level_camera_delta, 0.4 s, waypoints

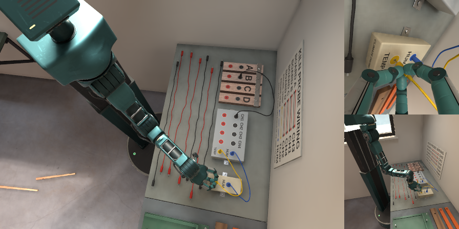R 32 1170 81, 64 73 -24, 69 -68 -26, 2, tips 0 -4 150, 10 6 151, -11 6 150. Base. Camera 1247, -13 93 34, 99 14 0

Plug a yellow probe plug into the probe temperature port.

R500504501500500500519t500503499i466480467m534481469 B500500500
